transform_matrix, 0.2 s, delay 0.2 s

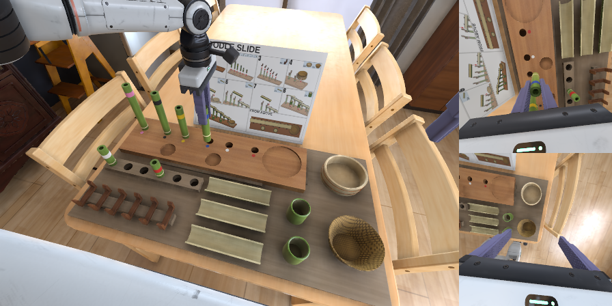R 409 -285 1074, 0 0 -100, 0 -100 0, 128. L 564 199 874, -1 0 -100, -100 1 1, 24. Base. Head 14 52. Camera 143 18 1280, 60 15 -79, 24 -97 0
right matrix: 1.000 0.000 0.001 0.409 0.000 -1.000 -0.001 -0.285 0.001 0.001 -1.000 1.074; gripper: 0.128
left matrix: -0.012 -1.000 -0.015 0.564 -1.000 0.012 -0.005 0.199 0.005 0.015 -1.000 0.874; gripper: 0.024
base: 0.000 0.000 0.000
head: 0.246 0.907

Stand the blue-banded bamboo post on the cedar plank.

right matrix: 1.000 0.000 0.001 0.409 0.000 -1.000 0.000 -0.285 0.001 0.000 -1.000 1.073
left matrix: -0.011 -1.000 -0.001 0.587 -1.000 0.011 -0.001 0.200 0.001 0.001 -1.000 0.852; gripper: 0.000
head: 0.247 0.905
